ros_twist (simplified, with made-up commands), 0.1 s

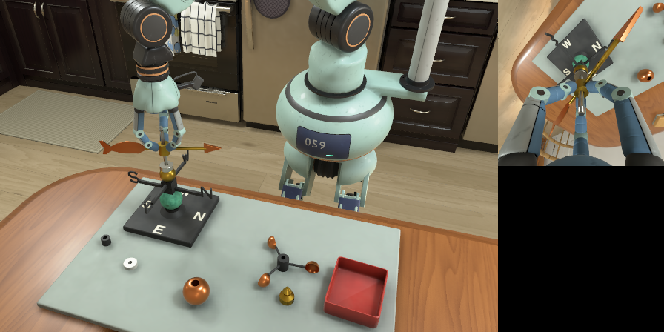R 397 -284 220, 1 0 -100, 94 35 1, 17, tips 0 -16 147, 15 9 146, -14 8 146. Base. Camera 1069 143 720, -76 -27 -59, -33 94 -1

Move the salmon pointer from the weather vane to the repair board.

twist: {linear: {x: 0.002, y: 0.001, z: 0.206}, angular: {x: 0.00, y: 0.00, z: 0.00}}
gripper: {position: 0.003}
thumb: {thumb_x: 0.000, thumb_y: 0.000, thumb_z: 0.000}
index: {index_x: 0.000, index_y: 0.000, index_z: 0.000}
middle: {middle_x: 0.000, middle_y: 0.000, middle_z: 0.000}
cmd_vel: {linear: {x: 0.000, y: 0.000}, angular: {z: 0.00}}
